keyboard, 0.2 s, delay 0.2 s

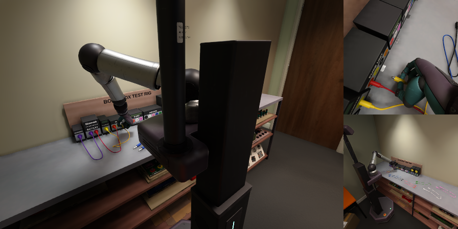R -345 467 927, -55 83 2, 72 46 52, 0, tips 18 37 105, 19 56 107, 7 45 62, -10 43 55, -22 42 50. Base. Camera 515, -1 38 92, 100 3 0

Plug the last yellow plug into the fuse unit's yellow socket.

> a1 thumb 0 -5 5 index -1 4 5 ring 0 1 -1
